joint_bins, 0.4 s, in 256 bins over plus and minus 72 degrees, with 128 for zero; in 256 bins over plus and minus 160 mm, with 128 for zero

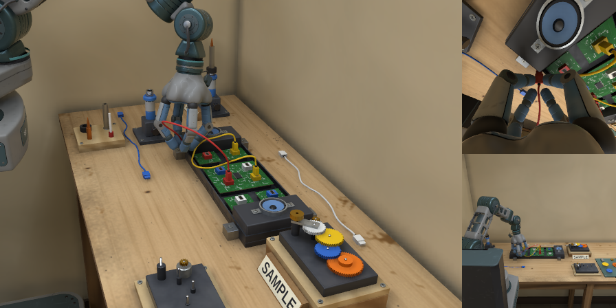R joints -57 77 40 93 19 50 54, 501 -69 839, -16 -16 -97, 5 -99 16, 20, tips 0 -21 157, 21 0 157, 0 18 155, -19 0 155. Torso joints 574. Base. Camera 235 -1133 1359, 30 84 -45, 94 -33 3

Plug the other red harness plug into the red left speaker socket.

128 138 123 133 110 124 131 27 128 128 128 128 128 128 128 128 128 128 128 128 128 128 128 128
